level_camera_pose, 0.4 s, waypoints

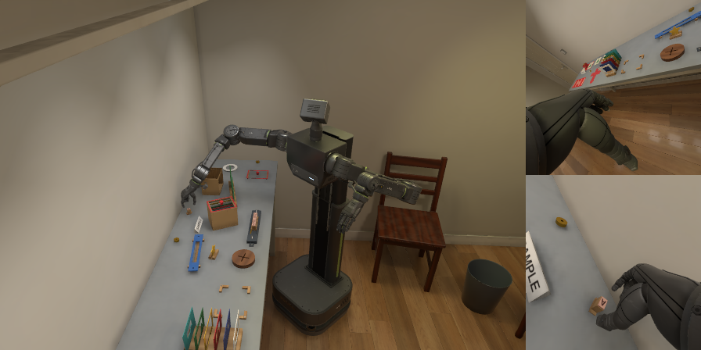R -435 1156 1666, 0 100 0, -91 0 -42, 30, tips 13 9 105, 12 68 106, 6 36 62, -8 34 55, -17 33 50. L 335 951 1209, 0 100 0, 77 0 64, 81, tips 13 10 103, 18 -89 104, 3 -90 105, -11 -90 102, -24 -88 86. Base. Camera 2079, -1 50 86, 100 2 0
R391789667500600500409500458030t500500500i500500500m500500500r500500500l500500500 L584738552500600500577500564081t500500500i500500500m500500500r500500500l500500500 B500500500

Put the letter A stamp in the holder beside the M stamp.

R390789666497600506410500456030l499500499
